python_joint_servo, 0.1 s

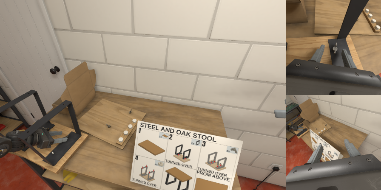R joints 134 80 -108 130 -49 12 -73, 481 -318 471, 58 58 -57, 71 -70 0, 70. L joints 62 71 -116 72 13 23 -102, 534 559 59, 67 -40 -63, -52 -86 0, 56. Torso joints 867. Base. Camera 135 16 727, 78 14 -60, 18 -98 0
right.servo_j([2.336, 1.404, -1.883, 2.263, -0.856, 0.210, -1.266])
right.gripper.move(0.070)
left.servo_j([1.085, 1.247, -2.033, 1.262, 0.234, 0.404, -1.774])
left.gripper.move(0.056)
torso.move(0.867)
base.move(0.000, 0.000, 0.000)

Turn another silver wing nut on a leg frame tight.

right.servo_j([2.334, 1.403, -1.884, 2.260, -0.854, 0.210, -1.267])
left.servo_j([1.055, 1.228, -2.011, 1.159, 0.264, 0.482, -1.747])
